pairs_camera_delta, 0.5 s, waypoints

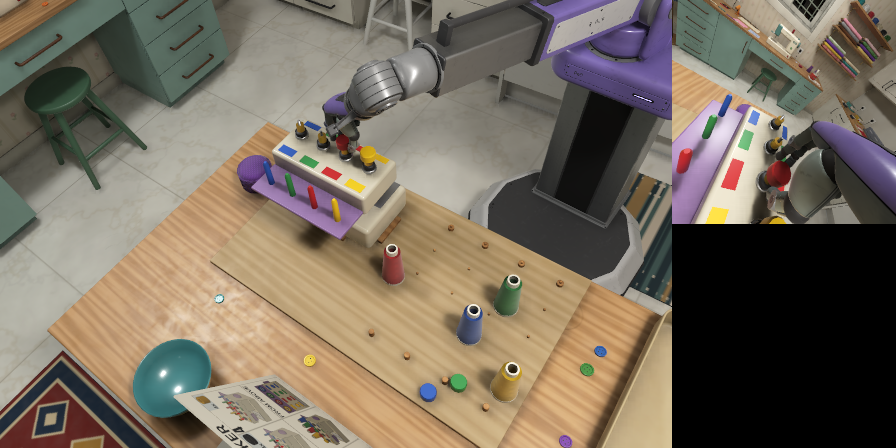R 15 -168 1077, 12 57 81, -56 -64 53, 36, tips 14 22 122, 25 73 124, 6 72 123, -8 28 68, -17 31 58. Base. Camera 1037, -11 -57 -81

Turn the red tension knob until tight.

position x=+1 y=+1 z=+0 rotation rx=-7.7 ry=-36.6 rz=-51.7 grip=+3 thumb thumb_x=+1 thumb_y=-1 thumb_z=+0 index index_x=-1 index_y=+2 index_z=-1 middle middle_x=+0 middle_y=+2 middle_z=+0 ring ring_x=-1 ring_y=+2 ring_z=+8 little little_x=+0 little_y=+0 little_z=+9 | base forward=+0 left=+0 turn_left=+0.0
